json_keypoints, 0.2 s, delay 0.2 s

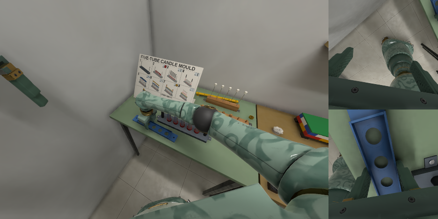R 537 -9 814, 0 -2 -100, 73 -69 1, 48. L 384 287 1204, 0 1 -100, 0 -100 -1, 110. Base. Camera 142 -16 1378, 66 -14 -74, -21 -98 0
{"right": {"points": [537.5, -7.1, 934.1, 512.4, 14.3, 813.8, 561.9, -32.5, 814.5]}, "left": {"points": [384.1, 286.7, 1323.6, 384.1, 222.4, 1203.2, 383.9, 352.4, 1204.0]}, "base": [0.0, 0.0, 0.000]}

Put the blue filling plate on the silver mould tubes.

{"right": {"points": [538.0, -6.7, 989.6, 515.7, 12.1, 869.3, 560.0, -29.8, 870.0]}, "left": {"points": [384.0, 286.7, 1323.7, 384.0, 222.4, 1203.3, 383.9, 352.4, 1204.1]}, "base": [0.0, -0.1, 0.000]}
